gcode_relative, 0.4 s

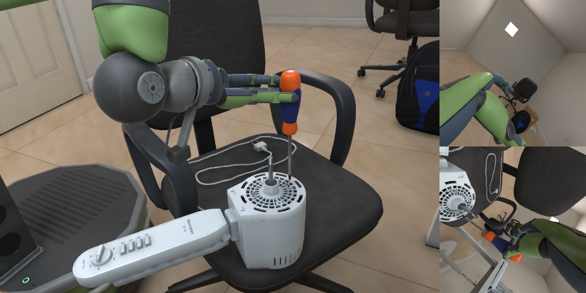R 40 -807 777, 63 -76 -17, 72 65 -23, 21, tips 27 49 145, 24 87 145, 6 82 147. L 532 -87 1015, 38 -88 -27, -92 -36 -12, 118, tips 15 27 141, 23 -110 144, 6 -110 144. Camera -432 -980 987, 72 47 -52, 50 -86 -10

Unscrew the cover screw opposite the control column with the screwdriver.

T1 G91 G1 X2.7 Y14.3 Z0.1 A-0.3 B0.4 C-35.8 S5.6
T2 G91 G1 X0.0 Y0.3 Z0.0
